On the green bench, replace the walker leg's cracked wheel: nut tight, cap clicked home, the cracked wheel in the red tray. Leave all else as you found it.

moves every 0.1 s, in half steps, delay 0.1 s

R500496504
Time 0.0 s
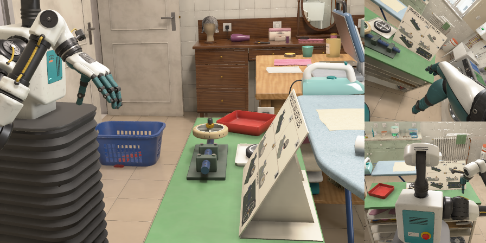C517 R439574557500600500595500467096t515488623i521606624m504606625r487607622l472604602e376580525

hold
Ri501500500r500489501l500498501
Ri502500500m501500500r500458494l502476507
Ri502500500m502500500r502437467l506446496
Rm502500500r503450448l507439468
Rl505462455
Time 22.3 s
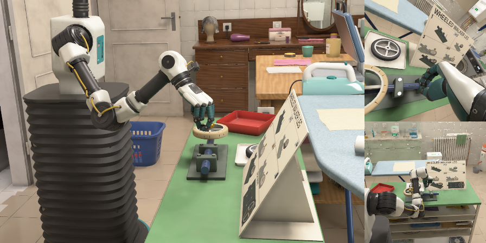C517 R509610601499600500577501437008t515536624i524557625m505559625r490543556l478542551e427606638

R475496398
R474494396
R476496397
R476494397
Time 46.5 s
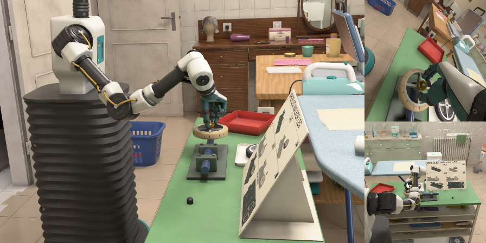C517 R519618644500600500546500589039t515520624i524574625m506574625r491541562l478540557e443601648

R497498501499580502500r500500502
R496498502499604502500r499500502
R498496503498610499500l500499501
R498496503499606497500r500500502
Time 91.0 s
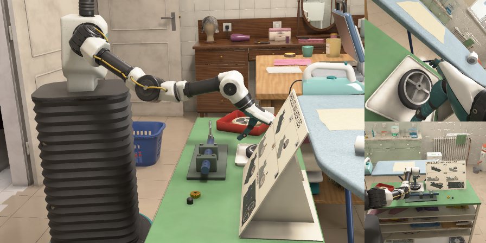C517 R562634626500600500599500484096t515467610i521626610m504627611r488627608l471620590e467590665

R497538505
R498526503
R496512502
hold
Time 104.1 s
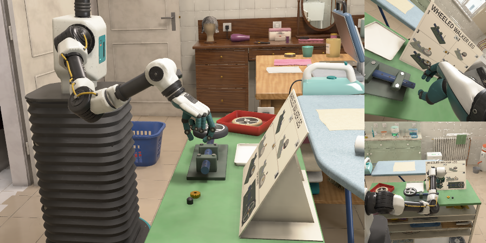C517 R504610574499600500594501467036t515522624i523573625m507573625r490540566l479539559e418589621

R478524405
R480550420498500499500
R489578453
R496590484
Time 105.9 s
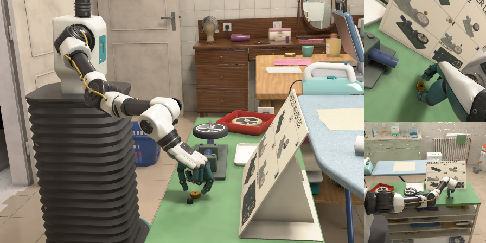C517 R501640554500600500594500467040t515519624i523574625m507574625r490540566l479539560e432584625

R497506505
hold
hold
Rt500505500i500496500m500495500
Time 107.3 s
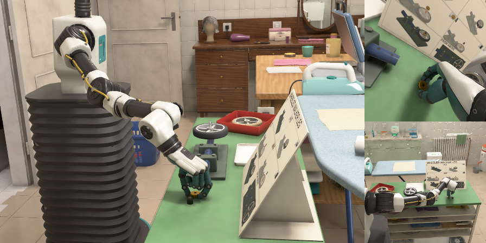C517 R501642554500600500594500467024t515526624i524566625m506564625r490540566l479539560e433584626

R497496505r500500497
Rt501516495i499491497m499491496r500500497l501501497
hold
Rm500491497r500500497l500500498
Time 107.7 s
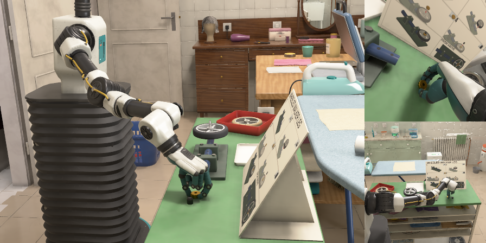C517 R501642554500600500594500467021t516528624i524566625m506564625r490540562l479539556e433584626

Rr500501497l500500498
hold
R493494508i499492498r500501497l500501498
hold
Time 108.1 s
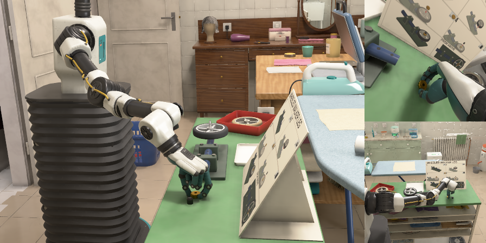C517 R502642554500600500594500467021t516528624i524565625m506563625r490540559l479540553e433584626

hold
Rr500501499l500501499
hold
hold
R497482505r499502499
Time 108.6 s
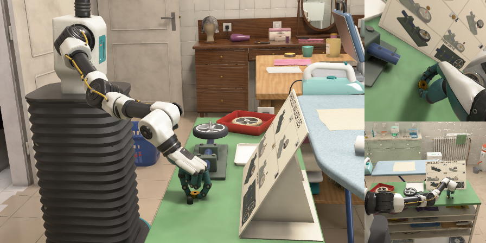C517 R501642554500600500594500467021t516528624i524565625m507563625r490542556l478542551e432585625

R497464505
R495438504498492499500
R497414505500482500500
R496400507500474500500
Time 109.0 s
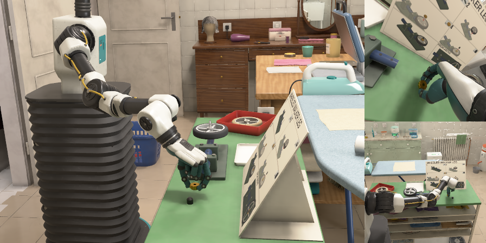C517 R501631554500600500596500473021t516528624i524565625m507563625r490543556l478542551e429583623

R498394511500468500500
R501404529500462500500
R508420556501460498500
R510450581500460500500
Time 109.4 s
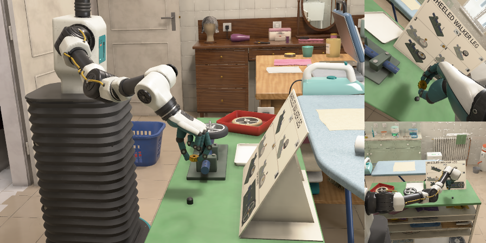C517 R502612560500600499600500499021t516528624i524565625m507563625r490543556l478542551e430576621

R512476596500462500500
R516494605502466501500
R518498609502468501500
R518498609503466499500
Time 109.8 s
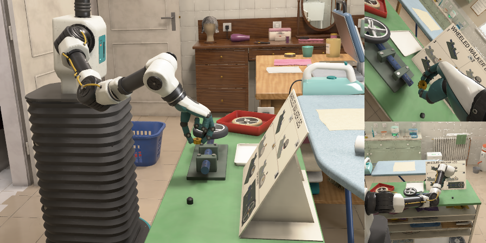C517 R506609580500600499597500526021t516528624i524565625m507563625r490543556l478542551e425584621

R517498606503466499500
R517498606502466501500
R517500606502468501500
R518498605502468501500
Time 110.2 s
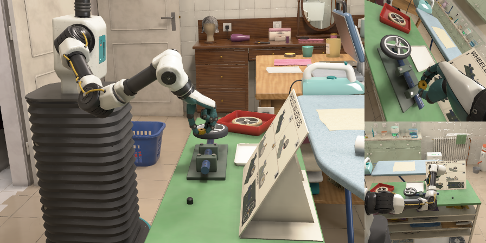C517 R510610602500600499587500549021t516528624i524565625m507563625r490543556l478542551e426590626

R517498606502466501500
R518496605501466498500
R517496606501466498500
R517496604500466500500
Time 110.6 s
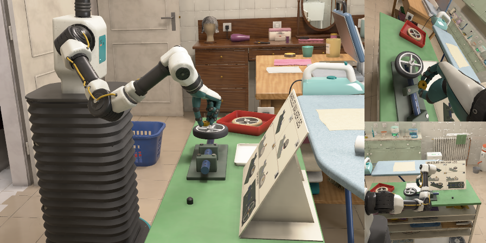C517 R514610625501600499572500569021t516528624i524565625m507563625r490543556l478542551e433596634

R517496599502468501500t502516496i498491498
R515496584502474501500
R509496562500480500500
R504496535500488500500
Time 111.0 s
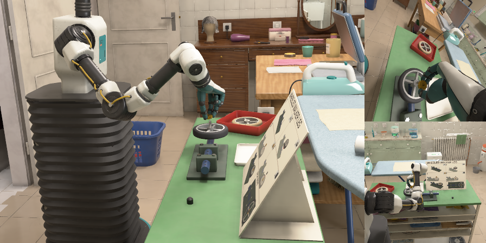C517 R518610642500600500557500582021t516528624i524565626m506563625r490543556l478542551e442600645

hold
R498496503
hold
hold
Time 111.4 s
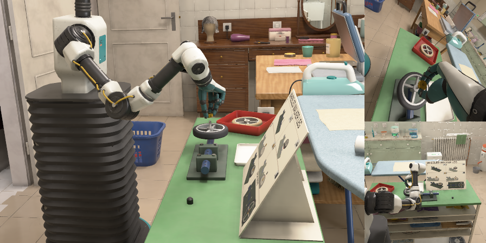C517 R518610644500600500555500583021t516528624i523565626m506563625r490543556l478542551e443600646

hold
hold
R502498501
hold
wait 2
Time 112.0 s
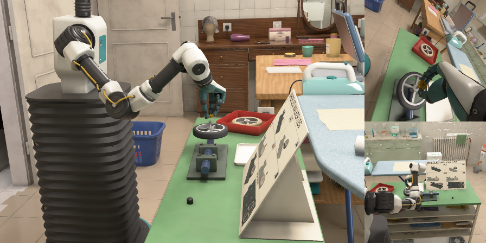C517 R518610644500600500556500583021t516528624i523565626m506563625r490543556l478542551e443600647

R499502502500490500500
R501508503500480500500
R502510504500482500500
R501508503498490499500
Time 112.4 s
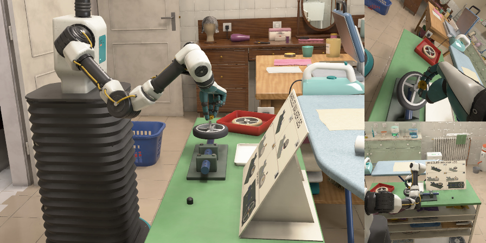C517 R519612644500600500548500588021t516528624i523565626m506563625r490543556l478542551e444599647

R499508502t500517495
R497508501
R497504501
hold
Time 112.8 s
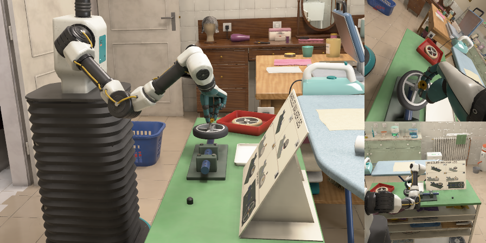C517 R519614644500600500545500589021t516528624i523565626m506563625r490543556l478542551e445599648

hold
R498496503
R498498503
R498506503
R499514502
R499516502
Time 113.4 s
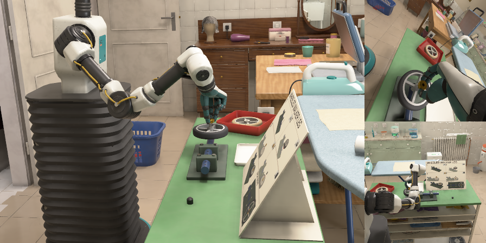C517 R519616644500600500546500589021t516528624i523565625m506563625r490543556l478542551e444600648

R498512503500502500500
R498504503500514500500
R499500502500534500500
R497500501500570500500
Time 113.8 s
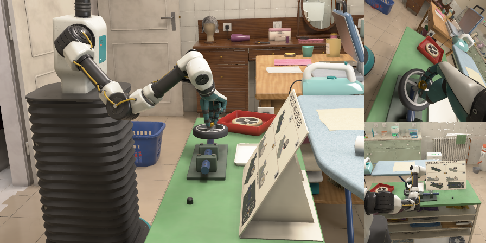C517 R519618644500600500549500587021t515528624i523565625m506563625r490543556l478542551e443601648

R497498501500600500500
R497498501500610500500
R497500501500612500500
R496498502498608499500
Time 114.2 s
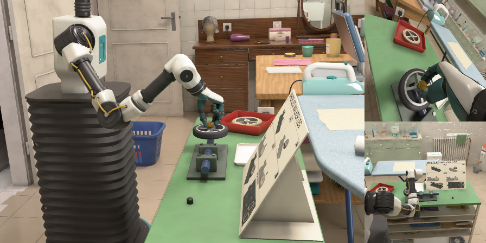C517 R519618643500600500595500532021t515528624i524565625m507563625r490543556l478542551e433613655

R496498502498604499500
R496500502500602500500
R496500502500602500500
R495498504499604502500
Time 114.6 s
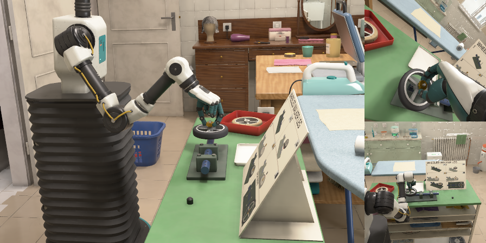C517 R518618643501600501590500457021t515528624i524565625m507563625r490543556l478542551e438618677

R495500504499610502500
R495500504499614502500
R497498505499618502500
R497498505499602502500t501510497i499495498m500495498
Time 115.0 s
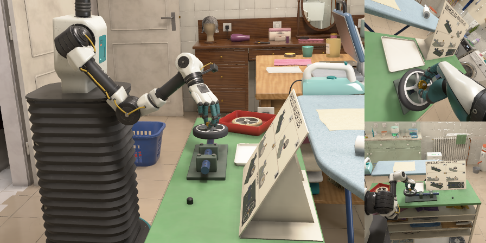C517 R518618644501600501531500405021t515528624i524565626m507563625r490543556l478542551e448612690

R497498505499562502500t500502500i500499500m500499500
R495498504499528502500t500498500i500502500m500502500
Rt500496500i500504500m500503500
R498498503500502500500t500492500i500507500m500509500r500499501l500499501
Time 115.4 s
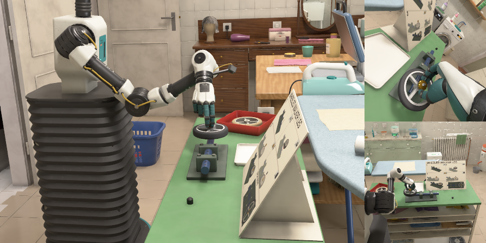C517 R518618644500600500492500400025t515526624i524567626m507565625r490543556l478542551e452608691

Ri500508500m500510500r500499502l500500503
Rt500496500i500505500m500507500r500498506l500499503
Rr500499504l501498506
R499496502500484500500r501497504
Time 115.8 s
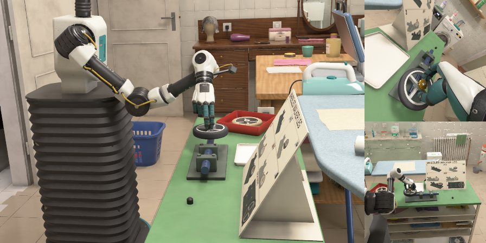C517 R518618644500600500491500400040t515519624i524575626m507574625r490541560l478541554e452608691

R501494503500442500500r500498503l500500503
R499494502500406500500r500499503l500500502
R497494501498392499500i500499500
R497496501498392499500r500500502
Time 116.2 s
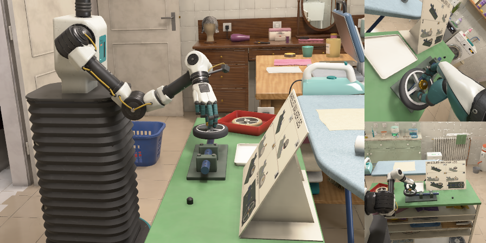C517 R518618644500600500529501404040t515519624i524575626m507575625r490539564l478540558e447613690

R499498502500392500500r500501502l501500501
R500496500500396500500
R499496502501398498500
R499496502501400498500t500505500i500495500m500495500
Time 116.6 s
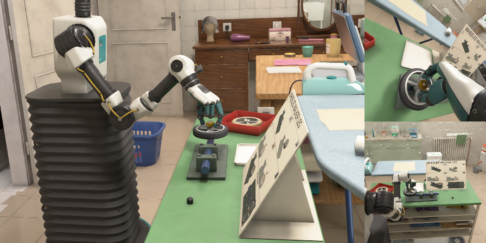C517 R518618644499600499589500454040t515519624i524574626m507575625r490540566l479539560e438618676

R499496502500400500500
R499496502502400501500i500494500m500495500
R499496502502398501500t500504500i500494500m500494500
R499496502503398499500t500504500i500494500m500495500
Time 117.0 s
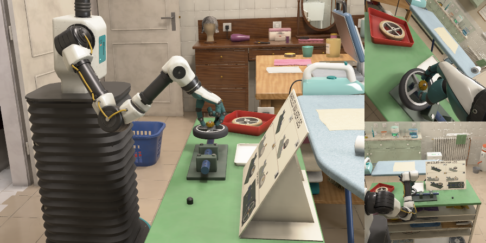C517 R518618644500600498597501526030t515524624i524569626m507570625r490540566l479539560e433614655

R499494502503432499500t500504500i500494500m500494500
R497494501503482499500t500501500i500499500m500499500
R497496501502538501500t500506499i499496499m500497499r500500499l500500499
R496498500502580501500t501513497i499493498m499495498r500500497l500500497
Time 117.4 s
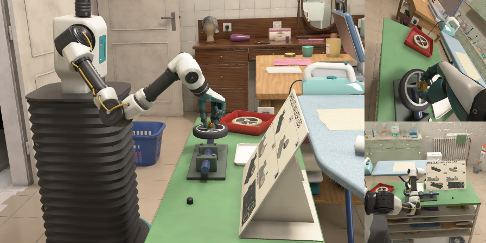C517 R518618644500600499576500565025t515526625i524565626m507566626r490540566l479539560e435608649

R496498502500598500500t502517495i498490497m499491496
R496496502500602500500r500500497l501500497
R498496503500602500500t502514496m500491496r500500497l501501498
R498496503497602501500l501501498
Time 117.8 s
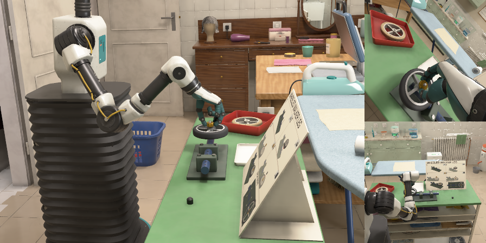C517 R518618644500600501600500499021t515529624i524565626m506565625r490540562l479540556e433617664

R498496503497600501500r500500497l500500498
R498496503499604502500l500500498
R496496502499606502500r500501497l500500498
R498496503499606502500
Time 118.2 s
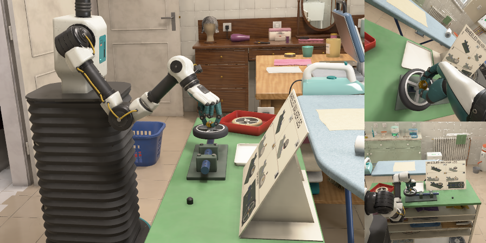C517 R518618644501600501572500431021t515529624i524564626m506565625r490540559l479540554e441617685

R497496505499604502500i498490497r500501498l500501498
R497496505499604502500t501513496m500493497
R497496505499582502500t501506499i499495499m500496499
R497496505499546502500t500499500i500501500m500501500r500500501l500499501
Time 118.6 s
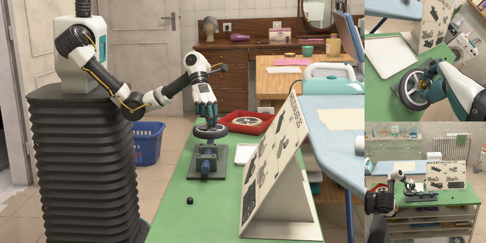C517 R518618644501600500505500400021t515528624i524565626m507565625r490541557l478541552e451609691

R498496503501490503500t500498500i500502500m500502500
R498496503501434503500t500496500i500504500m500504500
R496496502502400501500t500491500i500510499m500508500r500500502l500500502
R497496501500390500500t500493500i499510499m500508500r500499504l501499504
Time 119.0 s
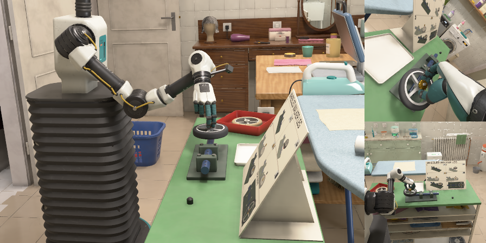C517 R518618644500600500525500403029t515525624i524569626m507569625r490541558l478540553e446613690

R500496500498392499500t500496500i500506499m500505500l500500503
R500496500498392499500i499500500m500501500r500498503l500500503
R500496500500394500500i500498500r500500502l500500502
R499496502500398500500i500498500r500500502
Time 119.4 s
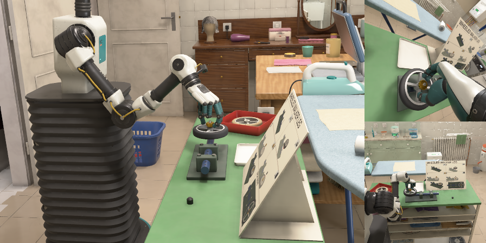C517 R518618644500600499587500451041t515519624i523576625m507575625r491539563l478540557e437618675

R499496502501400498500t500505500i500495500m500495500r500501503l501499502
R499496502503400499500
R499496502502402501500i500496500m500495500
R499496502502396501500t500503500i500495500m500494500
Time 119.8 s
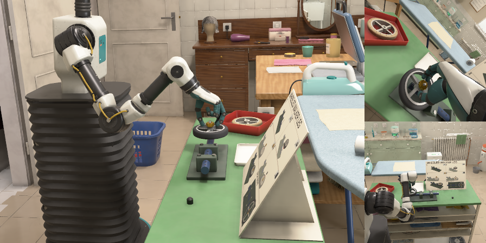C517 R518618644500600499598500522032t515523624i523571625m507570625r491540566l479539559e433613654

R501496503503404499500t500503500m500495500
R500494500503446499500t500503500i500495500m500494500
R497496501502498501500t500501500i500495500m500500499
R496496502502552501500t500499500i500498500
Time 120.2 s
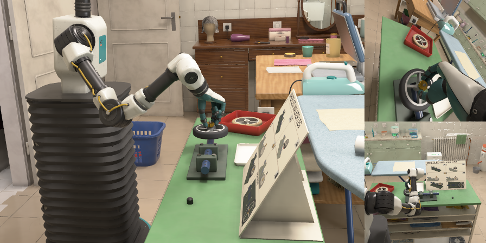C517 R518618644500600499574500568025t515526624i524566625m507565626r491540566l479539559e436607648

R496496502500588500500t500506499i500498499m499495498
R496498502500600500500t501513497i499495498m499491498r500500497l500500498
R499498502500602500500t501517496i499492498m499489497l501500497
R499498502500600500500i499492498
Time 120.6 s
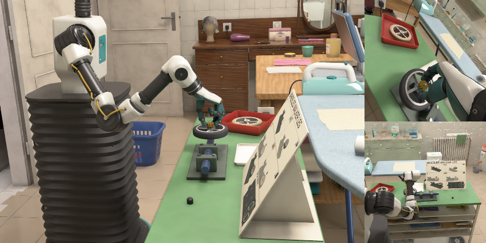C517 R518618644500600500599500512022t515528624i524565625m506565625r491540564l479539558e433616660

R496498502498602499500i499492498r499500497l501501497
R496498502497604501500
R498498503498602503500r500500497l500500498
R498498503501604503500r500501497l500500498
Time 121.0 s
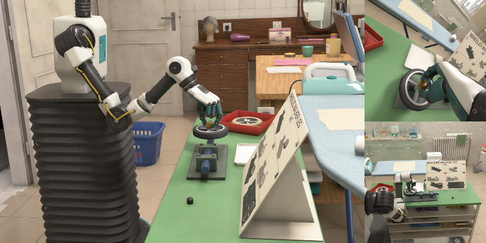C517 R518618644501600500586499449021t515529624i524564625m505564625r490540561l479540555e438618678

R498498503499604502500
R497498505499606502500
R497498505499602502500t500512496i499494498m500492497r500501498l500500499
R498498503499570502500t500504499i499497499m500497499r500500499
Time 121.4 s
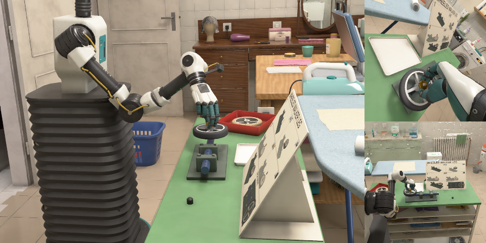C517 R518618644501600500525500403021t516529624i524565625m505564625r490541558l479540553e447612690

R498496503501536503500t500499500i500501500m500501500r500500501l500500501
Rt500497500i500503500m500503500
Rt500495500i500505500m500505500
R498498503500500500500t499491500i499508500m500509500r500500502l500500502
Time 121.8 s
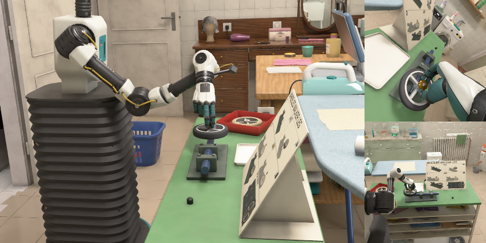C517 R518618644500600500491500400026t516526624i524567625m506567626r490541559l479540554e453608691

Rt500494500i499507500m500507500l500499504
Rt500497500i500504500r500500502
R499496502500494500500m501501500r500500502l501500503
R499496502500458500500r500500502l501500502
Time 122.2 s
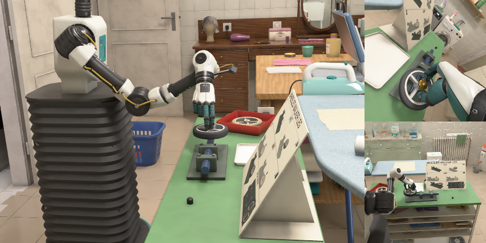C517 R518619644500600500491500400040t515520624i524575625m506574626r490541561l478539557e453608691

R497496501500416500500i500499500r500500502
R496496500500396500500r500500502l500500501
R496494500498392499500r500500502
R499496502498390499500r500500502
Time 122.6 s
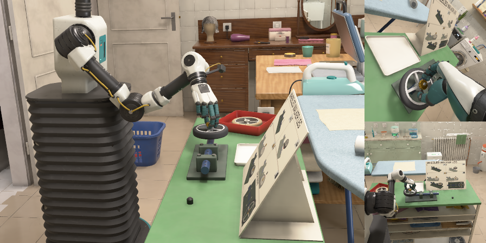C517 R518618644500600500541500409039t515520624i524574625m507574626r490541564l479539559e445614689

R499496502500392500500
R499496502500396500500
R499496502501398498500t500501500i500499500m500498500
R499496502503400499500t500504500i500495500m500494500
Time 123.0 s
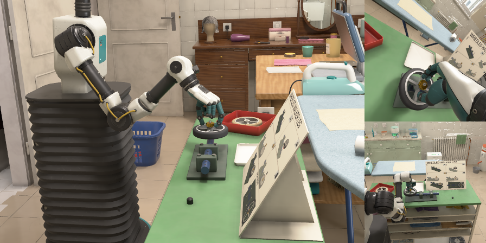C517 R518618644500600499594500465039t515520624i524574625m507574626r490541565l479539559e436618673

R499496502502400501500t500504500
R499496502502396501500t500504500i500495500m500494500
R499496502503394499500t500504500i500495500m500494500
R500494500503416499500i500495500m500494500
